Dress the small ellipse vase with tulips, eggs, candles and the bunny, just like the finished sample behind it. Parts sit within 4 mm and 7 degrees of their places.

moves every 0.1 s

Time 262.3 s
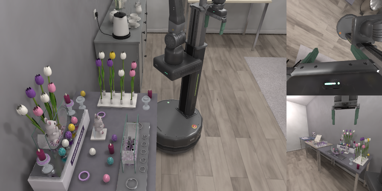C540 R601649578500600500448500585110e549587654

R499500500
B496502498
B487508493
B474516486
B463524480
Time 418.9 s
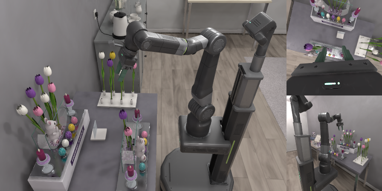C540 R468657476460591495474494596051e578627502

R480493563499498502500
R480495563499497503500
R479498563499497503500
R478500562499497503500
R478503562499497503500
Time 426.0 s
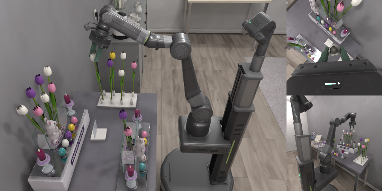C540 R434653511461589477434490575036e542634505

R517494436497493497500
R518495436497493497500
R519495437497493497500
R519496437498493497500
R519496437498493497500
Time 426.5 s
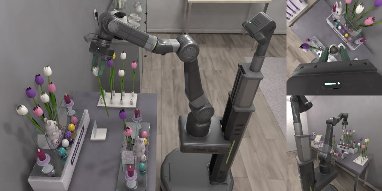C540 R444651472470590469424497565036e547632496

R520495438499493498500
R522494439500492498500
R523494439500492499500
R523494440501492499500
R524493441503492499500
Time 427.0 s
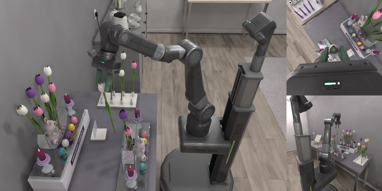C540 R455648439478592467416499554036e549633486

R526494442506492500500
R528495445507491501500
R527502452507491501500
R525513461507491500500
R520526475506491500500
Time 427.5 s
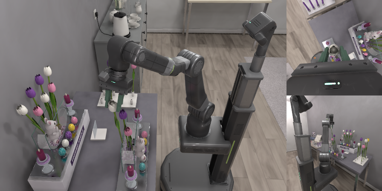C540 R469651412482595476408492538036e548637472

R514536490505493499500
R509539503503495499500
R505538509501497499500
R503535512500498500500
R502531512
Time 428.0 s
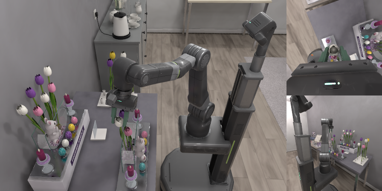C540 R472670413484596479405491531036e555633477

R501522509
R501514506
R501506503
hold
hold
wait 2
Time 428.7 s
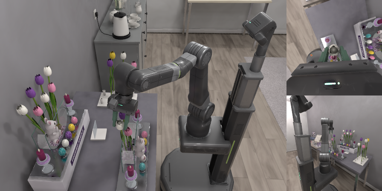C540 R472677415484596479405491531036e557632480

R500499503
hold
R501499503
hold
hold
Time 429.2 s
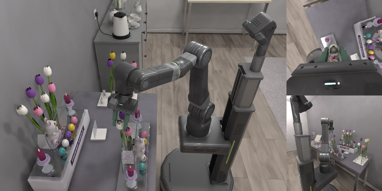C540 R472677416484596479405491531036e558632480

R501503502500500499500
R501507504
R500509504500501499500
R501509505
R501512506
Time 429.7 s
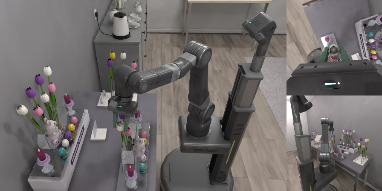C540 R472681418485597479406493532036e558632481

R501515507
R501518507
R501518507
R501514507
R502510505500500500515
